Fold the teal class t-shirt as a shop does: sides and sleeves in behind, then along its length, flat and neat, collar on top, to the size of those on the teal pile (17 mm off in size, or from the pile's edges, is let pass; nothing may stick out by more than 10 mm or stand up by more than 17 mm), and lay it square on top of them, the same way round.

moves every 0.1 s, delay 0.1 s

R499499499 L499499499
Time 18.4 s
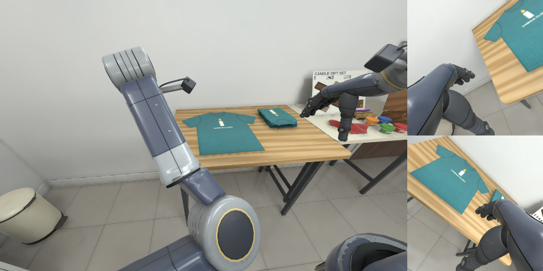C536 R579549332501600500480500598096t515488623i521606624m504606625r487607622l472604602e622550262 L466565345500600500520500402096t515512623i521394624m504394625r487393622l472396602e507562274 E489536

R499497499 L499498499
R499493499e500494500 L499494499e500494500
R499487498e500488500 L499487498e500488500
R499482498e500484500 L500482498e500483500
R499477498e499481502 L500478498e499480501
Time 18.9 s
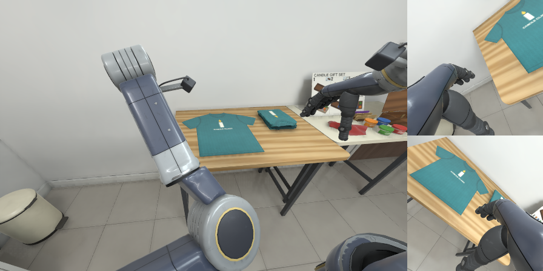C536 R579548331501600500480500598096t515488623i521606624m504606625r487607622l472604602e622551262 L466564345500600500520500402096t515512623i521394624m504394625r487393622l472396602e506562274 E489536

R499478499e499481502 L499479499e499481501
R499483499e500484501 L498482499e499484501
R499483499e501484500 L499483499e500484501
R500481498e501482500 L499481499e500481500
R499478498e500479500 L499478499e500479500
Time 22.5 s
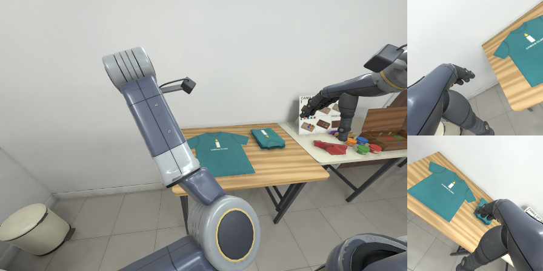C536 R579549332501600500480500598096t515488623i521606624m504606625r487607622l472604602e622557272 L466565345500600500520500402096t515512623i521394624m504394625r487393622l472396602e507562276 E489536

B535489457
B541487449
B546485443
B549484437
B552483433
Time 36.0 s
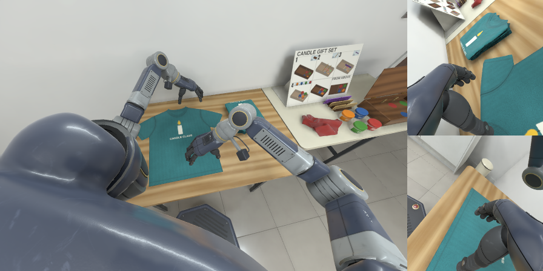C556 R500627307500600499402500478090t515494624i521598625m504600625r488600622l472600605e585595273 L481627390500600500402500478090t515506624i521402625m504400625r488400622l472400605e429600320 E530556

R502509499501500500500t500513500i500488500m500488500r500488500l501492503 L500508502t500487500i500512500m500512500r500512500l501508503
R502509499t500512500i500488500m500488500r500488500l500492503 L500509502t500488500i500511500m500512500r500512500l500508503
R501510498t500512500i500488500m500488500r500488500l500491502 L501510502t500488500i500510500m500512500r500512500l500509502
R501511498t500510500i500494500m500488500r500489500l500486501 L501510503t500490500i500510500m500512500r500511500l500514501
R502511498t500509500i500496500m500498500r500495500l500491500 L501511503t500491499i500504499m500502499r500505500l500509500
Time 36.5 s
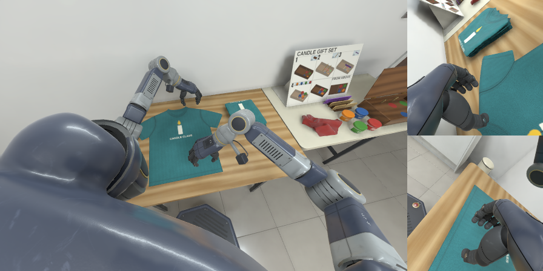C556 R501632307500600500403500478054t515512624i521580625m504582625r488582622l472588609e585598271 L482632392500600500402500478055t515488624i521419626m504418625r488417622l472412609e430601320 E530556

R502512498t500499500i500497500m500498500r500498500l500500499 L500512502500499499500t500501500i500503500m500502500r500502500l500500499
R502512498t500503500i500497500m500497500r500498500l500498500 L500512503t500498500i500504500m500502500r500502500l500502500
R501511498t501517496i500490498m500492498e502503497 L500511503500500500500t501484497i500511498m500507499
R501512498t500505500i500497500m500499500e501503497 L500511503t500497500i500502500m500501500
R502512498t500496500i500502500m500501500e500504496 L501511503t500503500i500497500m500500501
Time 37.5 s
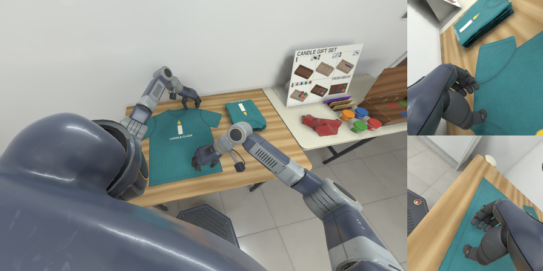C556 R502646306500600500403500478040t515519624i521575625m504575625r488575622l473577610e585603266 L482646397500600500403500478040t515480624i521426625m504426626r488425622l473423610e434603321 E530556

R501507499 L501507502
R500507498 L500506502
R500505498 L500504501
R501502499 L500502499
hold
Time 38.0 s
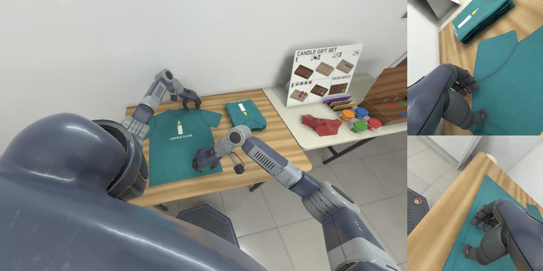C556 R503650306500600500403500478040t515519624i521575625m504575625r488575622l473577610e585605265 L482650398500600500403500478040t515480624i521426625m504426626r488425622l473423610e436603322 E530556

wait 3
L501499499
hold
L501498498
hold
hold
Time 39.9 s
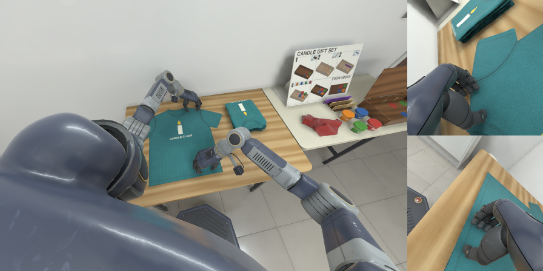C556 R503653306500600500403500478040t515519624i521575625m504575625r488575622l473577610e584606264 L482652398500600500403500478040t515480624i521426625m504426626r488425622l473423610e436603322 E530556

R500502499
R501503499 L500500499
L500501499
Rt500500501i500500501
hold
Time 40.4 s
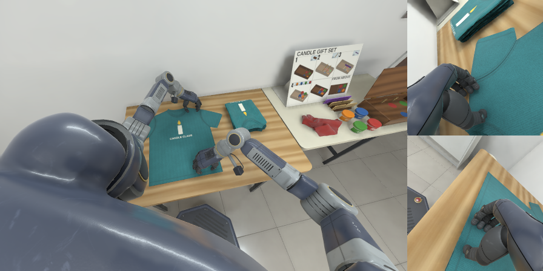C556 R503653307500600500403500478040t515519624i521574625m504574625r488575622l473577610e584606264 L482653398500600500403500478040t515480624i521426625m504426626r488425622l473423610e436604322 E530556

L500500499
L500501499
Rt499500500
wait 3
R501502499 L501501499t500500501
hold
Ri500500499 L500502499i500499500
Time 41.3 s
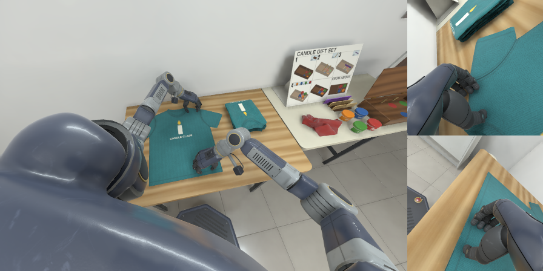C556 R503653307500600500403500478040t515519625i521574626m504574625r488575622l473577610e584606264 L482653398500600500403500478040t515481624i521426625m504426625r488425622l473423610e437604322 E530556

L500502499
R500503499
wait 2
R501502499
Ri500501501 Lt500500499
hold
Lm499499499
Lm499499500
Rt500505500i500494500m500495500r500495500l500497500 Lt500496500i500504500m500504500r500505500l500503500
hold
R501503499t500505500i500494500m500495500r500495500l500497500 Li500504500m500504500r500505500l500503500
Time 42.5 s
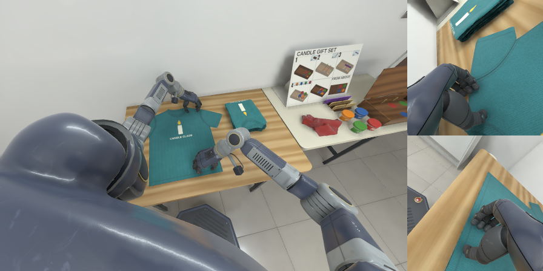C556 R503653307500600500403500478039t515520625i521573626m504573625r488574622l472576610e584606264 L482653398500600500403500478039t515481624i521427625m504426625r488426622l472424610e437604322 E530556

Rt500505500i500494500m500495500r500495500l500496500 Lt500496500i500504500m500504500r500505500l500504500
Rt500505500i500494500m500495500r500495500 Li500504500m500504500r500505500
Rt500506500i500493500m500495500r500495500l500496500 Lt500496500i500504500m500504500r500505500l500504500
R500502499t500506500i500493500m500495500r500495500l500495500 Lt500496500i500504500m500504500r500505500l500505500
Rt500506499i500493499m500495500r500495500l500495500 L500502498t500496500i500504500m500504500r500505500l500505500
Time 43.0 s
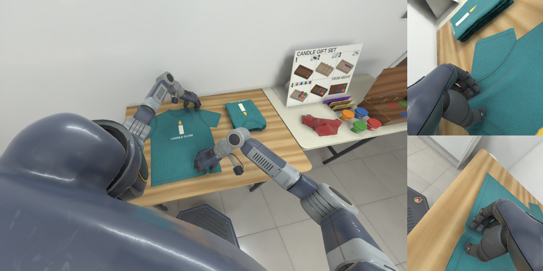C556 R503653307500600500403500478024t515525625i521564626m504565625r488565622l472570610e584606264 L482653399500600500403500478028t515476624i521433625m504433625r488435622l472430610e437604322 E530556

R501503499t500506499i500492499m500495500r500495500l500494500 Lt500496500i500504500m500504500r500505500l500506500
Rt500505500i500493500m500495500r500494500l500494500 Lt500495500i500504500m500505500r500505500l500506500
Ri500495500m500495500r500494500l500494500 Lt500495500i500505500m500505500r500505500l500506500
Rt501504500i500494499m500495500r500494500l500494500 Lt500495500i500505500m500505500r500505500l500506500
Rt501506500i500493499m500495500r500494500l500494499 Lt500495500i500505500m500505500r500505500l500506500
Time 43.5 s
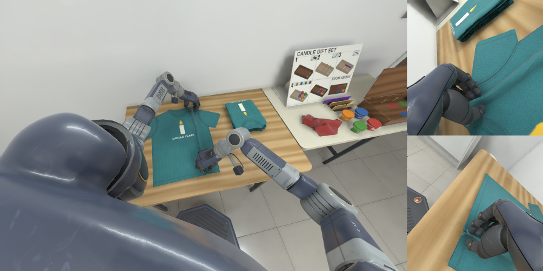C556 R503653307500600500403500478009t514532625i521555626m504557625r488557622l472561610e584606264 L482653398500600500403500478017t515472624i521439625m504440625r488443622l472439610e437604322 E530556

Rt501507500m500495500r500494500l500494499 Lt500494500i500505500m500505500r500506500l500506499
Rt500507500i500494499m500495500r500494500l500494500 L500502499t500494500i500505500m500505500r500506500l501507499
Rt500502499m500495500l501495500 Lt500494500i500505500m500505500r500506500l501506500
Rt501510497i499495498m500498499l501495500 Lt500493500i500505500m500505500
Rt503526491i498488495m500494497 Lt500493499i500506499m500505500l500502500
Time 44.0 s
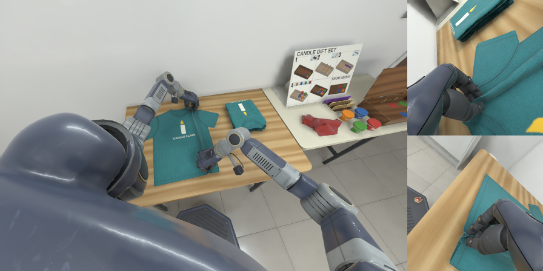C556 R503653307500600500403500478001t514534626i522549625m504550626r487548622l472552609e584606264 L482653399500600500403500478004t515466625i521446626m504447625r488451622l472449609e437604322 E530556

Rt505540482i497481491m501491495 Lt500496499
Rt506544477i497478489m501490494 L500502499t501481494i499510496m501505497
Lt503467486i498517493m501509495
Lt505456477i497522489m501512493
hold
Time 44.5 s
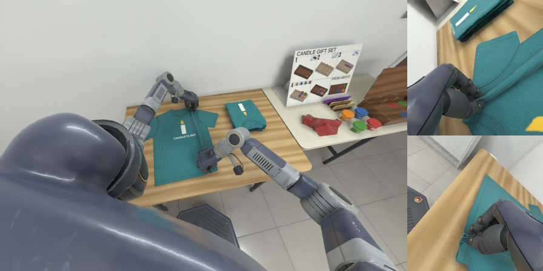C556 R503653307500600500403500478000t514537625i522549625m502549625r487547622l473548609e584606264 L482653398500600500403500478000t515464625i521449626m504450626r488453622l472451609e437604322 E530556

Rt506542477m503490495
Ri496477488
Li496524488
hold
R500503498 L501502498
hold
hold
L500503498
hold
L500502498
hold
R500502498
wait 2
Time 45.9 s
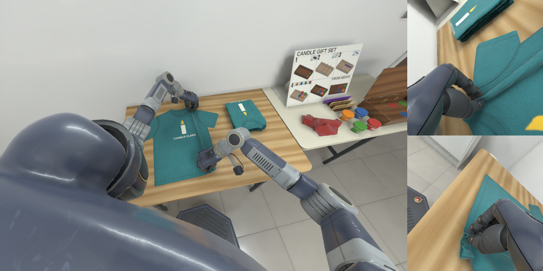C556 R503653307500600501403500478000t514538625i522550625m502549625r488547622l473548609e584606264 L482653398500600500403500478000t517463625i522448626m508450626r488453622l472451609e437604322 E530556

R500503498
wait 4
R500500498 L500500498
R500497498 L500497498
R500493498 L500493499
R500490498 L500490499
R501489498 L500488499
R501488498 L501487499
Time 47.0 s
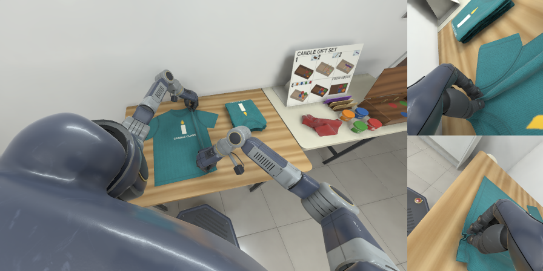C556 R503650306500600500403500478000t514539625i522550626m502549625r488547622l473548609e584605264 L482650398500600500403500478000t517463625i522448626m508450626r488453622l472451609e436603322 E530556

R500488499 L501487499
R500488499 L500487499
R500488498 L500487499
R500488498 L500487499
R501489498 L500489499
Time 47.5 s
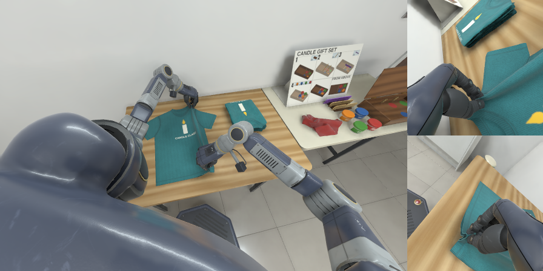C556 R503644306500600500403500478000t514539625i522550626m502549625r488547622l473548609e585603265 L482644398500600500403500478000t517463625i522448626m508450626r488453622l472451609e435602322 E530556

R501490498 L500490499
R500491499 L500491499
R500493499 L500492499
R500496498
hold
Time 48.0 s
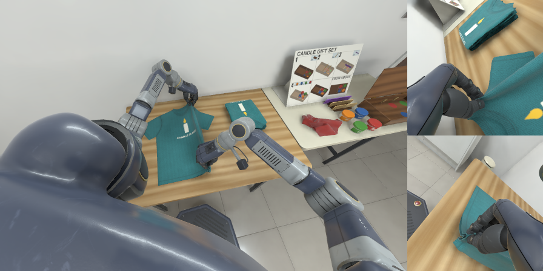C556 R503639306500600500403500478000t514539625i522550626m502549625r487547622l473548609e586602267 L482639398500600500403500478000t517463625i522448626m508450626r488453622l472451609e434601323 E530556

hold
hold
R501495498500500501500 L501494498
R502490497 L501489498500500501500
R502487497e504493504 L500485498
R501485498 L501484498
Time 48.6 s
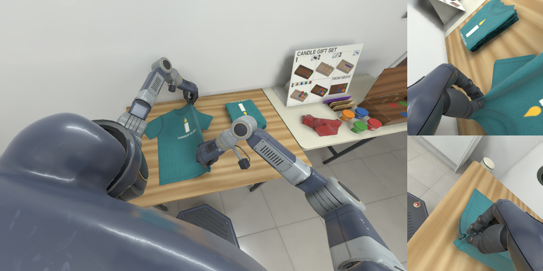C556 R503636305499600500403499478000t514539625i522550626m502549625r487547622l473548609e586601267 L482636398500600500403499478000t517463625i522448626m508450626r488453622l472451609e434600324 E530556

R501482498 L502482499
R502481498 L502480498
R503479497499500500500 L503478498e497490505
R503478497 L503477498
R504476498 L503476498
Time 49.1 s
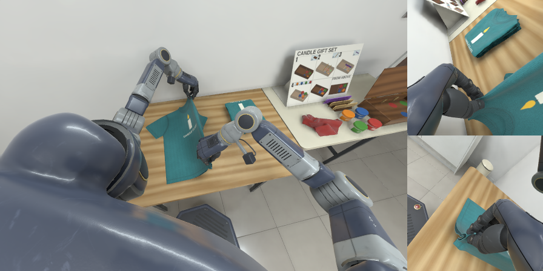C556 R504625305499600499402499478000t514539625i522550626m502549625r487547622l473548609e588597269 L483625398499600500403499478000t517463625i522448626m508450626r488453622l472451609e433596326 E530556

R504475498 L504474498
R505474498 L505473498
R506473497e504485506 L506473497
R507472497e505484506 L508471497
R508471497e505485505 L509470497
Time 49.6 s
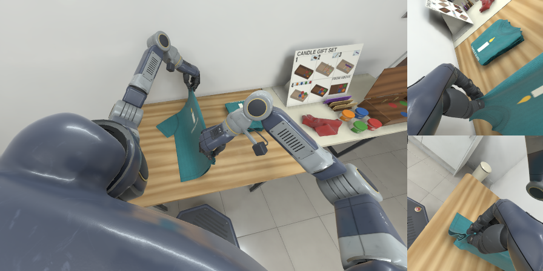C556 R507611305499600499403499478000t514539625i522550626m502549625r487547622l473548609e589591272 L485612397499600500403499478000t517463625i522448626m508450626r488453622l472451609e433591329 E530556

R510471497 L510471497
R512471497 L511471497
R513472497 L512471497
R513472497 L513471497
R514473498 L514472498
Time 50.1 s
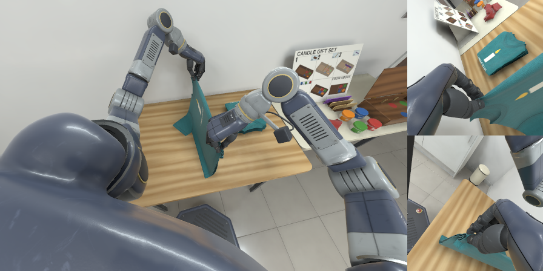C556 R513596304499600500402499478000t514539625i522550626m502549625r487547622l473548609e592583275 L491596396499600500403499478000t517463625i522448626m508450626r488453622l472451609e435583334 E530556

R514474498 L514473498e507481508
R514476498 L514475498
R515477498e507484500 L515477499
R516479499 L515478499
R516481499 L516479499
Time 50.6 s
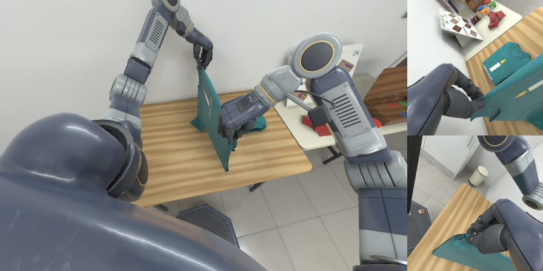C556 R520582304499600499402499478000t514539625i522550626m502549625r487547622l473548609e595575275 L499582396499600500403499478000t517463625i522448626m508450626r488453622l472451609e440573338 E530556

R516482499e509485497 L516481499
R516483500e514477494 L516483499
R516485500e512480494 L516484499
R515486499e510484494 L515485500501500500500
R514487499e509483494 L514487500
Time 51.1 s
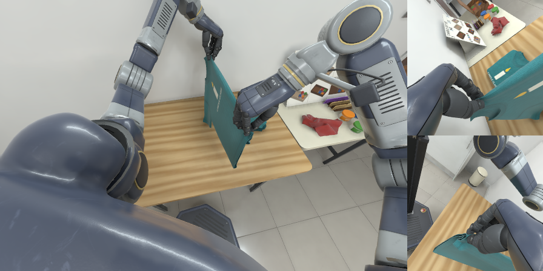C556 R528574304499600499402499478000t514539625i522550626m502549625r487547622l473548609e601566273 L507573397499600499403499478000t517463625i522448626m508450626r488453622l472451609e447565341 E530556

R512489500e507487495 L512489500
R511491500e506489495 L510491499
R509493499e505491495 L509492499
R505495499
R502499498
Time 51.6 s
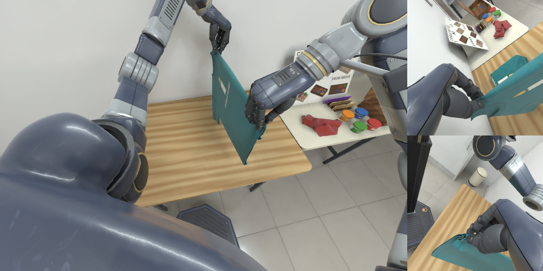C556 R535569305499600499402499478000t514539625i522550626m502549625r487547622l473548609e605560270 L514568398499600500403499478000t517463625i522448626m508450626r488453622l472451609e452560342 E530556

L500500499
hold
hold
hold
hold
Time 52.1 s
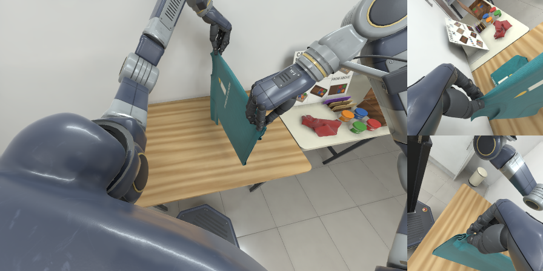C556 R535569305499600499402499478000t514539625i522550626m502549625r487547622l473548609e605560269 L514569398499600500403499478000t517463625i522448626m508450626r488453622l472451609e452560343 E530556

hold
R495500497501500499500 L496500498
R490501496 L491501497500500499500
R488502496 L489502497
R489503496 L489503496
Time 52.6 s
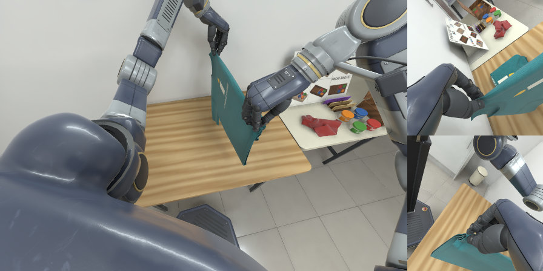C556 R533569305500600500402500478000t514539625i522550626m502549625r487547622l473548609e604559270 L512569397500600500403500478000t517463625i522448626m508450626r488453622l472451609e450561342 E530556

R489504496 L489503496
R488504495 L488504496
R488505495 L488504495
R487506495 L486505495
R486506495 L486506495
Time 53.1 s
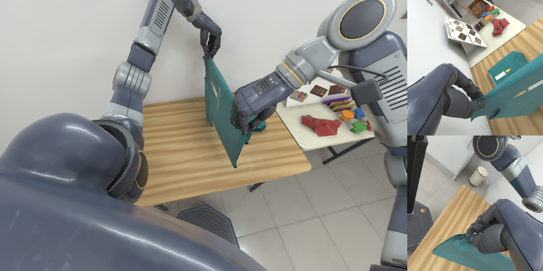C556 R526572303500600500402500478000t514539625i522550626m502549625r487547622l473548609e602561272 L505572396500600500403500478000t517463625i522448626m508450626r488453622l472451609e445565341 E530556

R485507495 L485506495
R484508495 L484507495
R484509495e495501504 L484509495
R484509494 L484509495
R483510494 L483510495
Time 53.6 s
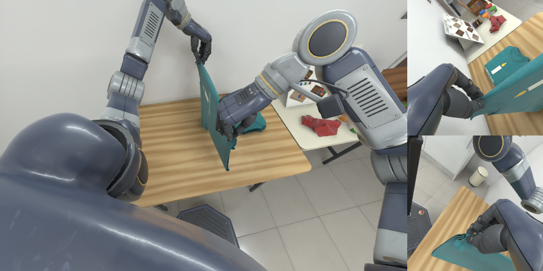C556 R517577301500600500402500478000t514539625i522550626m502549625r487547622l473548609e599562275 L496577394500600500403500478000t517463625i522448626m508450626r488453622l472451609e439571339 E530556

R483511494 L483511495
R483512494 L483512495
R482513495 L482512494
R482514495 L482513494
R482515494 L482514495
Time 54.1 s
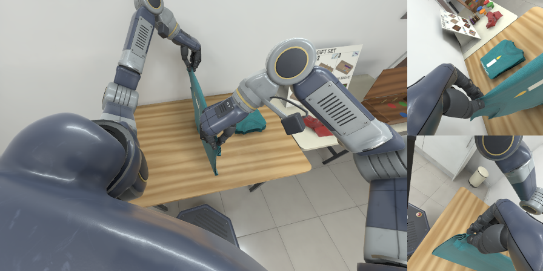C556 R507584299500600500402500478000t514539625i522550626m502549625r487547622l473548609e595565278 L486584392500600500403501478000t517463625i522448626m508450626r488453622l472451609e433577335 E530556

R483515494 L482514495e488510491
R482516494e492504505 L482515494e488509491
R482516494 L482516494
R482517494 L481517495
R482518494 L481518495
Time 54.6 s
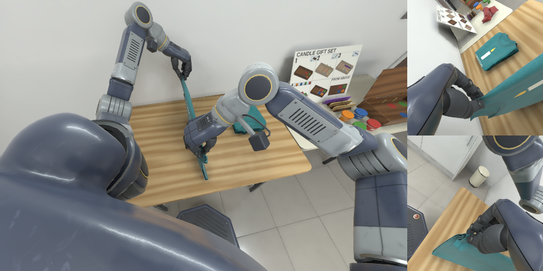C556 R497593297500600500403500478000t514539625i522550626m502549625r487547622l473548609e590568281 L476593389501600500403501478000t517463625i522448626m508450626r488453622l472451609e426584329 E530556

R481518494 L482518494
R481519494 L482518494
R482519495 L481518495
R482519494 L481518495
R482519494e488505504 L482519495
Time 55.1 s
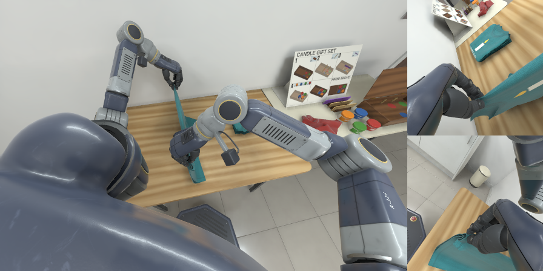C556 R487603294500600500403500478000t514539625i522550626m502549625r487547622l473548609e583573283 L466602387501600500403501478000t517463625i522448626m508450626r488453622l472451609e422591322 E530556

R483517495 L483517495
R490510496 L490509496
hold
L501499499
hold
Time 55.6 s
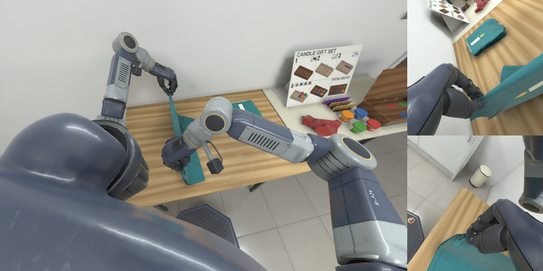C556 R480610293500600500403500478000t514539625i522550626m502549625r487547622l473548609e579576285 L459610386501600500403500478000t517463625i522448626m508450626r488453622l472451609e420596318 E530556

hold
hold
hold
hold
hold
